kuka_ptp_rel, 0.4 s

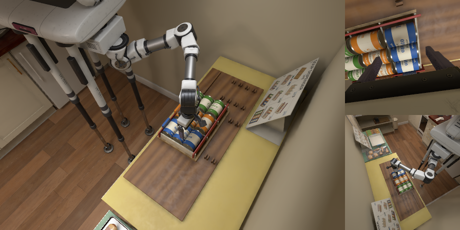R joints -30 109 91 102 71 85 -60, 702 -192 184, 1 0 -100, -19 -98 0, 105. Torso joints 677. Base. Camera 905 -682 1093, -28 48 -83, 91 42 -6

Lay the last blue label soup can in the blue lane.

PTP_REL {A1 -0.38, A2 -1.42, A3 -2.43, A4 0.63, A5 0.99, A6 2.34, A7 -1.05}
SET_torso({t1 1.1})
